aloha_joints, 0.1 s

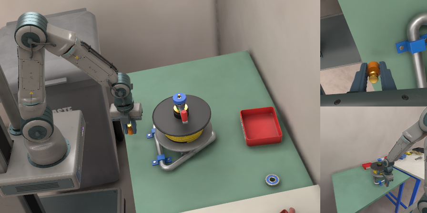R joints -10 8 -7 137 2 35 98, 381 20 56, 0 0 -100, 99 -12 0, 21. Torso joints 384. Camera 591 -1305 1379, -5 73 -68, 99 -5 -12
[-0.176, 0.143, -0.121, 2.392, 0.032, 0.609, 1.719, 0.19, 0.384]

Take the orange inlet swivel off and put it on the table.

[-0.173, 0.218, -0.120, 2.425, 0.056, 0.502, 1.732, 0.00, 0.384]
